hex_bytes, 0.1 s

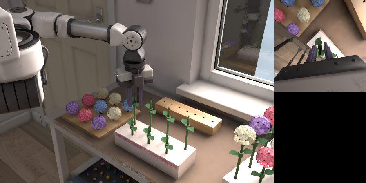R -9 498 835, 0 100 0, 94 0 33, 24. Base. Camera 1408, 0 48 88, 100 0 0

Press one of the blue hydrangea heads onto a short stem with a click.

800800800800800800C7A800800800
